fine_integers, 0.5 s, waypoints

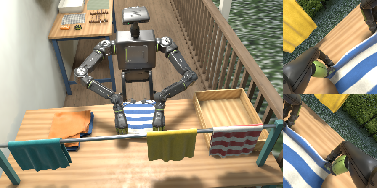R 620 -101 872, 13 5 -99, 98 17 14, 1, tips 16 32 124, 21 48 125, 5 48 126, -13 47 122, -28 49 110. L 624 87 870, 12 -5 -99, -98 17 -13, 0, tips 16 -39 124, 21 -53 126, 8 -52 126, -13 -47 122, -28 -49 109. Base. Camera 1667 -25 2119, -75 2 -66, 6 100 -3
61988,-10127,87229,19733,23464,1838,61,1579,3238,12393,2148,4793,12490,542,4805,12618,-1286,4709,12184,-2761,4859,10963,62394,8670,86998,-19736,23560,-1773,0,1565,-3933,12439,2105,-5314,12627,821,-5151,12631,-1301,-4666,12172,-2790,-4888,10948,0,0,0

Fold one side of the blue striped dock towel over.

61300,-10152,87650,19659,23366,2024,0,1980,7095,10495,1795,2663,11357,482,3599,11942,-1286,4702,12184,-2752,4855,10963,61595,8688,87431,-19684,23508,-1976,0,2059,-7817,10240,1899,-3067,11495,514,-3821,11838,-1298,-4651,12166,-2782,-4884,10948,11,1,0
